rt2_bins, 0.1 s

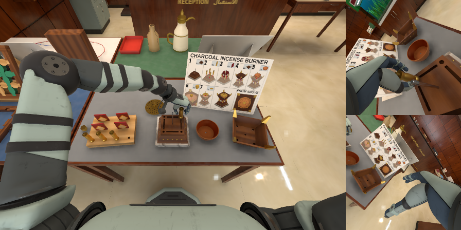R 305 -473 418, 0 0 -100, 100 0 0, 81, tips 13 -11 103, 20 89 104, 5 90 105, -9 34 55. L 505 -41 131, 0 1 -100, -17 99 1, 28, tips 12 -19 105, 20 -60 105, 5 -60 105, -9 -34 53. Base. Head 0 55. Camera 126 -1 658, 57 0 -82, 0 -100 0

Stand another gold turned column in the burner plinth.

0 128 128 128 128 128 128 0 128 128 128 128 128 128 128 128 128 128 128 128 128 128 137 128 128 128 165 128 128 128 128 128 128 128 128 128 128 128 128 128 128 128 128 128
